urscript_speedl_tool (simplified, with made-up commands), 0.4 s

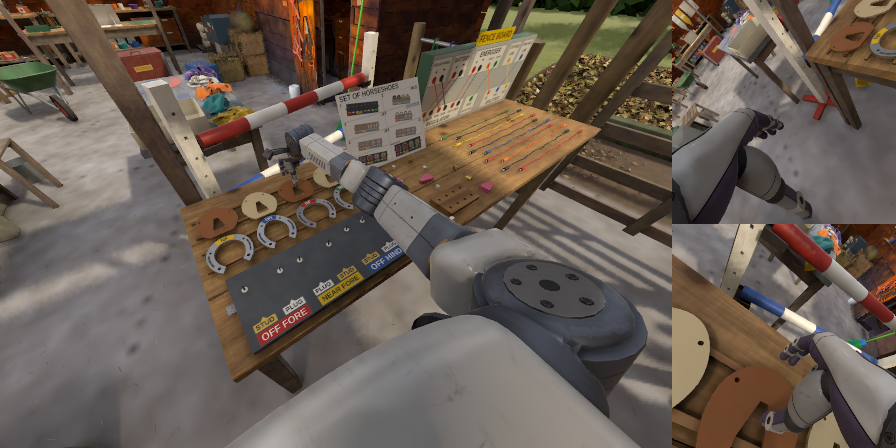R -175 522 703, 0 100 -1, -56 0 83, 74, tips 15 2 124, 24 91 126, 6 91 125, -10 40 66, -21 39 60. L -599 377 99, 0 100 0, 24 0 -97, 96, tips 15 12 123, 21 -106 124, 4 -106 125, -13 -107 122, -28 -104 102. Base. Camera 1423, 0 75 67, 100 0 0

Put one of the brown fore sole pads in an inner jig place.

right: speedl(in_tool([0.000, 0.004, 0.023, -0.02, -0.01, 0.00]), a=5)
right: rq_move(58)
right: set_thumb([0.000, 0.000, 0.000])
right: set_index([0.000, 0.000, 0.000])
right: set_middle([0.000, 0.000, 0.000])
right: set_ring([0.000, 0.000, 0.000])
right: set_little([0.000, 0.000, 0.000])
left: speedl(in_tool([0.000, 0.000, 0.000, 0.00, 0.00, 0.00]), a=5)
left: rq_move(0)
left: set_thumb([0.000, 0.000, 0.000])
left: set_index([0.000, 0.000, 0.000])
left: set_middle([0.000, 0.000, 0.000])
left: set_ring([0.000, 0.000, 0.000])
left: set_little([0.000, 0.000, 0.000])
set_base([0.000, 0.000, 0.000])
